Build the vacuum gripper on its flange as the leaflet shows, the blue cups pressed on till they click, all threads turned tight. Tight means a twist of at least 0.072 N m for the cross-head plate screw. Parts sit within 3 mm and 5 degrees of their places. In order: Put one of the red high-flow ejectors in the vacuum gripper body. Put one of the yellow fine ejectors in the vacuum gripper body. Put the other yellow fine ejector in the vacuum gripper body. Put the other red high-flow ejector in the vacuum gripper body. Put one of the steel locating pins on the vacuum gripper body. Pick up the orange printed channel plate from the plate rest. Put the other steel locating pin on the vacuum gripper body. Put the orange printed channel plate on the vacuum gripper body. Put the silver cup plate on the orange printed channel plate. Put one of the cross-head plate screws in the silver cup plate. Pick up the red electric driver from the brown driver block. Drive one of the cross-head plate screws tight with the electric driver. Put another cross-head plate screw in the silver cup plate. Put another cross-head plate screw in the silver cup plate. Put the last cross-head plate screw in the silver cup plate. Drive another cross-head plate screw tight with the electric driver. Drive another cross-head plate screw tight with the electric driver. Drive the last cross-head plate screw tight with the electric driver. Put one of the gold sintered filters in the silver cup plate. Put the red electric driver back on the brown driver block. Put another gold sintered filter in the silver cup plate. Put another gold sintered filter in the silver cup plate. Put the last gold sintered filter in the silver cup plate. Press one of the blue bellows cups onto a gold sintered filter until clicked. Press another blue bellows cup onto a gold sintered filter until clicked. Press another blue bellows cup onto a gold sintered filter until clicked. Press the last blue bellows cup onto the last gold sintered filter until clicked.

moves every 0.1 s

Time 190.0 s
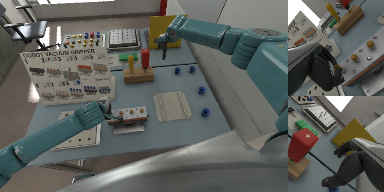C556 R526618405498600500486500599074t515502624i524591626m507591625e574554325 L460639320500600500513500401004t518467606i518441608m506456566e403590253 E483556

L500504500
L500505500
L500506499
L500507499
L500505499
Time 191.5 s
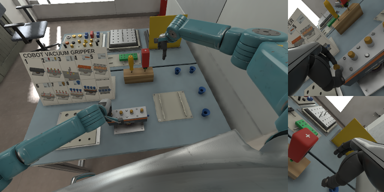C556 R526618405498600500486500599074t515502624i524591626m507591625e574554325 L460642320500600500513500401009t518470607i518438608m506456566e403591252 E483556

L500497500t499504499i499494499m500501504
L499493500m500500505
L496483500i500498500m500500505
L490475499m500500504
L474479496e477485493
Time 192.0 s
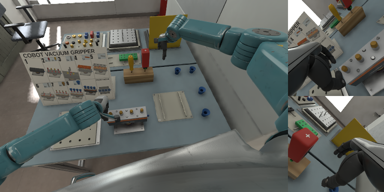C556 R526618405498600500486500599074t515502624i524591626m507591625e574554325 L457634319500600501513501401014t517474606i517432608m506456573e401589252 E483556

L459490492e467482482
L451497491
L450500491
L450501491
L450501492
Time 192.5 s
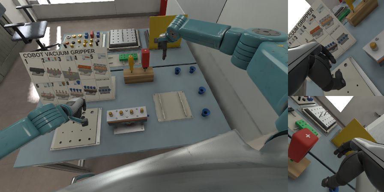C556 R526618405498600500486500599074t515502624i524591626m507591625e574554325 L431633315500600500513501401014t517474606i517432608m506456574e384580239 E483556

L450502492
L449502491
L450501491e481474476
L452501492
L458501493
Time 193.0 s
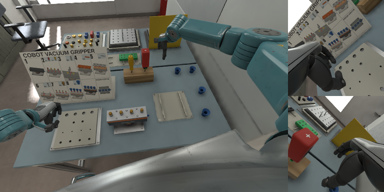C556 R526618405498600500486500599074t515502624i524591626m507591625e575554325 L404633310500600500513500401014t517474606i517432608m506456574e374567225 E483556

L468501494
L482500497
hold
hold
hold
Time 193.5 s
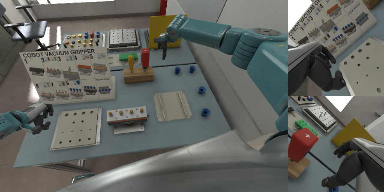C556 R526618405498600500486500599074t515502624i524591626m507591625e575554325 L398634309500600500513500401014t517474606i517432608m506456574e372563221 E483556

hold
hold
R502500499 L501501501 B500500501
R505500499500501500500 L503501502 B500500504
R509500498 L504500504500501500500 B501500506
R512500497500502500500 L506499506500502500500 B501500509
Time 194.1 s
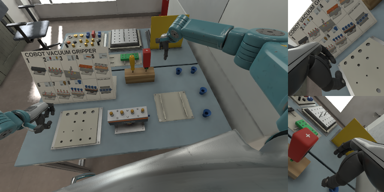C556 R528617404498600500487500599074t515502624i524591626m507591625e577554324 L399634310500600500512500401014t517474606i517432608m506456574e372564223 E483556

R515500497500502500500 L507500507500502500500 B502501511
R517500496500503500500 L509500508500503500500 B502501513
R520500495500503500500 L509500509500503500500 B502500515
R522501494500503500500 L511500510500503500500 B502500517
R525501493500504500500 L513500510500504500500 B502501518
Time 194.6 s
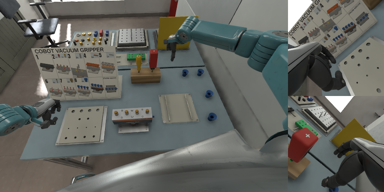C556 R539618402498600500493499600074t515502624i524591626m507591625e586554321 L404634315500600500507500400014t517474606i517432608m506456574e374566228 E483556

R526500492500504500500 L514500511500505500500 B502501520
R527499491499504500500 L514500512500504500500 B503501521
R528500490499505500500 L516500512500504500500 B503500522
R529501490500505500500 L517500513500505500500 B503500523
R530501489500505500500e521494488 L517500512500505500500 B503501523
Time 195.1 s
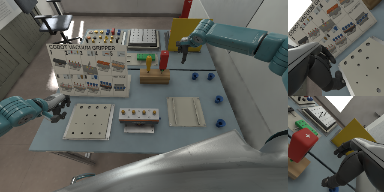C556 R554618397498600501501500600074t515502624i524591626m507591625e597553315 L413634321500600500498500400014t517474606i517432608m506456574e377570235 E483556

R529500488500505500500 L517500511500505500500 B503501523
R527499488500505500500 L517500511500504500500 B503501523
R527500488500504500500 L517500511500504500500 B503501522
R527500489499504500500 L516500511500505500500 B503501521
R525500488499504500500 L515500509500504500500 B502500520
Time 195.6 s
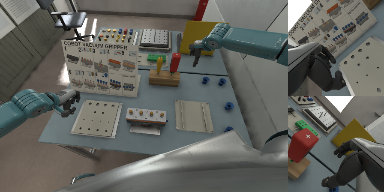C556 R569618390498600500510500600074t515502624i524591626m507591625e608550307 L421634327500600500489500401014t517474606i517432608m506456574e381573242 E483556

R523500488500504500500 L515500508500504500500 B502500519
R522500489500504500500 L514500507500504500500e505500511 B502501517
R519500490500503500500 L512500507500503500500e504499510 B502501516
R515501491500502500500 L510500506500502500500 B502500514
R513501492500502500500 L509500504500502500500 B502500511
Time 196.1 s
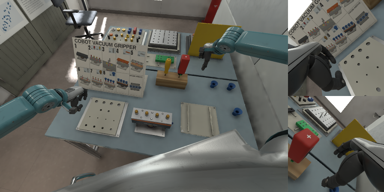C556 R579618385498600501515499599074t515502624i524591626m507591625e615548301 L428634331500600500484500401014t517474606i517432608m506456574e384574247 E483556

R511500494500502500500 L508499504500502500500 B501500509
R508499496 L506500503 B501500507
R505500497500501500500 L503500501500501500500 B501500504
hold
L500500501
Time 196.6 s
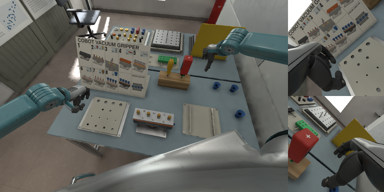C556 R582618383498600501518499598074t515502624i524591626m507591625e616548299 L430634332500600500482500402014t517474606i517432608m506456574e385574249 E483556

hold
hold
hold
hold
Re500504499
Re500511497
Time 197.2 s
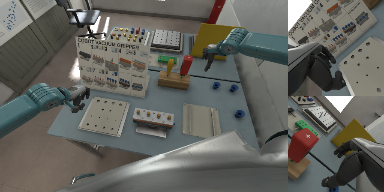C556 R582618383498600501517499598074t515502624i524591626m507591625e616548299 L430634332500600500482500402014t517474606i517432608m506456574e385574249 E483556

Re500513496
Re500513496
Re499515496
Re499515495
Re498515496
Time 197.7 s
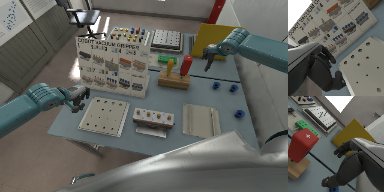C556 R582618383498600501518500598074t515502624i524591626m507591625e616556297 L430634332500600500482500402014t517474606i517432608m506456574e385574249 E483556

Re497517496
Re496519495
Re495520495
Re493522495
Re491524495
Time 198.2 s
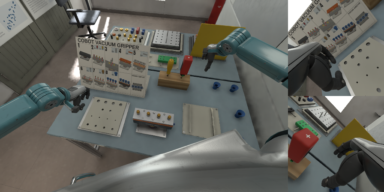C556 R582618383498600501517500598074t515502624i524591626m507591625e614566294 L430634332500600500482500402014t517474606i517432608m506456574e385574249 E483556

Re489525495
Re486527495
Re483528495
Re481528496
Re483521497
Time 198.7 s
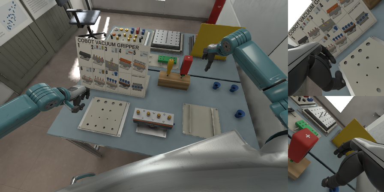C556 R582618383498600501517499598074t515502624i524591626m507591625e606580292 L430634332500600500482500402014t517474606i517432608m506456574e385574249 E483556

hold
hold
hold
hold
R497502486500505500500t500504500i500497500m500496500
R493505470500511500500t500505500i500499500m500498500
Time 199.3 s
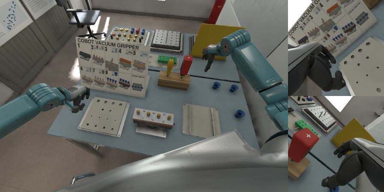C556 R581618381498600501520499598073t515503624i524590626m507590625e604583290 L430634332500600500482500402014t517474606i517432608m506456574e385574249 E483556

R490507457500516500500t500516500i500494500m499493500
R489508452499518499500t500502500i500501500m500499500
R489509449499518499500i500499500
R490510449499519500500t500494500
R494510449499519500500
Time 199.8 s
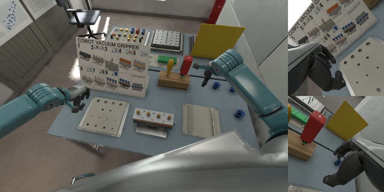C556 R576623356499600501550499587065t515508624i524588626m507587625e605591275 L430634332500600500482500402014t517474606i517432608m506456574e385574249 E483556

R499510448499518500500
R507511449499517499500
R516512451498516499500
R524513455498514500500
R530513459499512500500e513490455
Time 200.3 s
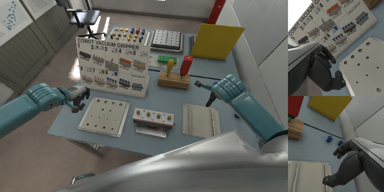C556 R582628330500600501573500568066t515507624i524588626m507588625e606595254 L430634332500600500482500402014t517474606i517432608m506456574e385574249 E483556

R535512461499510500500
R537511463499509500500
R537511464500509499500
R537512464500510499500
R537512464500510499500e499480458
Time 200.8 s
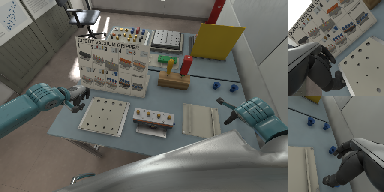C556 R601634310500600500584500554066t515507624i524588626m507588625e609586229 L430634332500600500482500402014t517474606i517432608m506456574e385574249 E483556

R536513465500509500500
R532522470500508500500
R525531476500506499500
R515534485500504499500
R506531494e494507500
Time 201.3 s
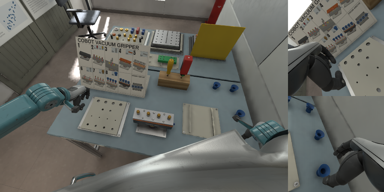C556 R616647296500600500590500543066t515507624i524588626m507588625e605581214 L430634332500600500482500402014t517474606i517432608m506456574e385574249 E483556

R500519499e498505503
Re499502502
hold
R500500500
R501501500t500503500i500498500m500497500
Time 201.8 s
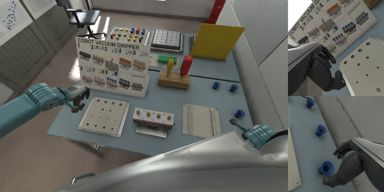C556 R616652296500600500591500542066t515507624i524588626m507588625e605582215 L430634332500600500482500402014t517474606i517432608m506456574e385574249 E483556

R501505500t500505500i500496500m500495500
R500509499m500495500
R500511499t500504500i500496500m500495500
R500512500t500504500i500496500m500495500
R500511500t500504500i500496500m500495500
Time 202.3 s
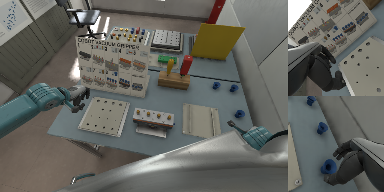C556 R616657295500600500591500542054t515512624i523582626m507580625e603584216 L430634332500600500482500402014t517474606i517432608m506456574e385574249 E483556

R500508500t500504500i500496500m500495500
R500504500t500504500i500495500m500495500
Rt500504500i500495500m500495500
Rt500504500i500494500m500495500
Rt500504500i500494500m500495500
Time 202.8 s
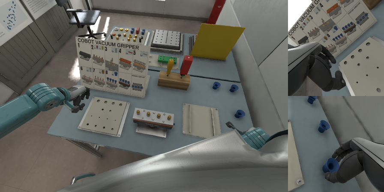C556 R616659295500600500591500542040t516518625i523575626m507572625e602585216 L430634332500600500482500402014t517474606i517432608m506456574e385574249 E483556

Rt500504500i500494500m500495500
Rt499500500i500494500m499500500
Rt500501500i500499500m500499500
Rt501517496i499493498m500493497
R500496500t503533490i498486495m500485494
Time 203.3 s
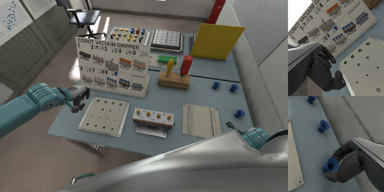C556 R616659295500600500591500542034t515520624i523569626m506569625e602585216 L430634332500600500482500402014t517474606i517432608m506456574e385574249 E483556

R500491500i499485496m499486495
R500479501499499500500i499484495m499485495
R498468503t503530490e511487498
R488465511500496500500t503531490e513490505
R478468521500492500500t503535488i497482495m499484494e513497514
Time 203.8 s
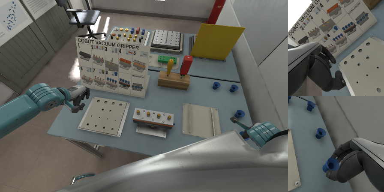C556 R614647297500600500589500545031t516522624i525569625m506568625e606581216 L430634332500600500482500402014t517474606i517432608m506456574e385574249 E483556

R469478530500488500500t504539485i497480494m499482493e511507525
R463488536500486500500t504540483i497479493m499481492e508514533
R461493538500486500500t504541483e506517539
R462493537500486501500
R462493537500485501500i497478493
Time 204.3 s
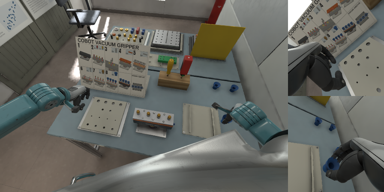C556 R595639315500600500576500565031t516523624i524569625m505568625e610587233 L430634332500600500482500402014t517474606i517432608m506456574e385574249 E483556

R461493537500485500500
R460493536500485500500
R458491533500485501500e493511542
R456489526500485501500
R453487519500484501500
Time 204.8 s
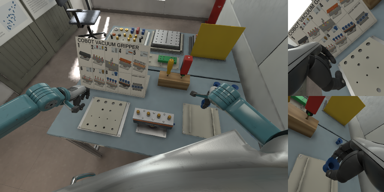C556 R573634333500600500555500583031t516523624i524569625m505568625e606594256 L430634332500600500482500402014t517474606i517432608m506456574e385574249 E483556

R451485509500485501500
R449483500500485501500
R449485493500486500500
R448489490500486500500
R448493489500487501500e474511516
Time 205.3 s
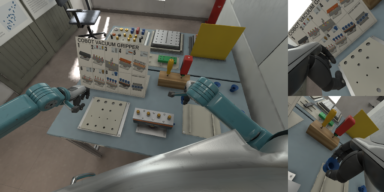C556 R546627333501600500530500595031t516523624i524569625m505568625e595601268 L430634332500600500482500402014t517474606i517432608m506456574e385574249 E483556

R447495489500487501500e472510516
R447497490500487501500e469510514
R447499490500487500500e466510512
R447500489500488500500e465508511
R448500489500488501500e465506510
